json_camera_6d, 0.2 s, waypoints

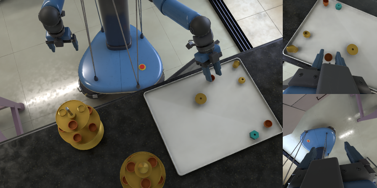R -346 -210 1225, 0 37 93, -100 7 -3, 94. L 297 -77 1114, 36 78 52, -83 52 -21, 40. Base. Camera 1062, 0 -37 -93
{"right": {"position": [-0.346, -0.210, 1.225], "rotation": [0.075, 0.928, -0.366, -0.997, 0.069, -0.029], "gripper": 0.094}, "left": {"position": [0.297, -0.077, 1.114], "rotation": [0.435, 0.351, -0.829, -0.826, 0.522, -0.212], "gripper": 0.040}, "base": [0.000, 0.000, 0.000]}

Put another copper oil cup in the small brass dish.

{"right": {"position": [-0.345, -0.211, 1.224], "rotation": [0.075, 0.928, -0.366, -0.997, 0.069, -0.029], "gripper": 0.094}, "left": {"position": [0.297, -0.076, 1.118], "rotation": [0.435, 0.351, -0.829, -0.826, 0.523, -0.212], "gripper": 0.040}, "base": [0.000, 0.000, 0.000]}
